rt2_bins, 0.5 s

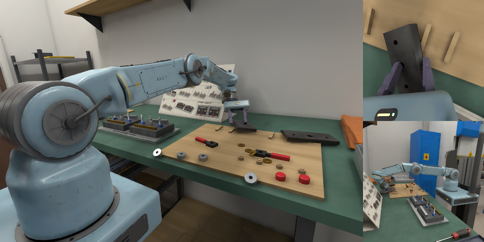R 685 -80 35, -52 -33 -79, -49 87 -3, 47. Base. Camera -61 -343 267, 79 55 -28, 56 -83 -6

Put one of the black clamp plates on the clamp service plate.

0 128 127 125 127 127 128 146 128 128 128
